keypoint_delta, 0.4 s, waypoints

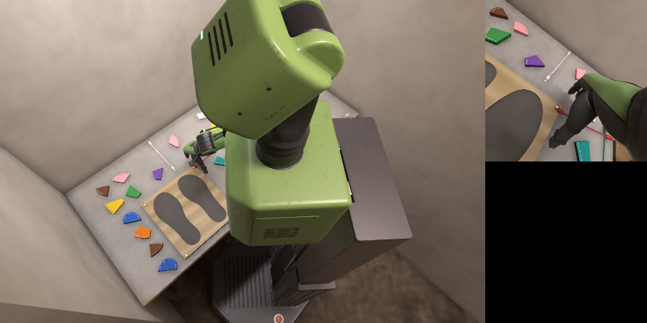R -177 1066 593, 9 99 -12, -71 15 69, 70, tips 16 -11 123, 15 104 124, 7 43 74, -10 40 66. Base. Camera 1105, 1 87 49, 100 -1 0

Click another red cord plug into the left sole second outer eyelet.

R509497506471505511504495478t499518501i500486501m500500500r500500499
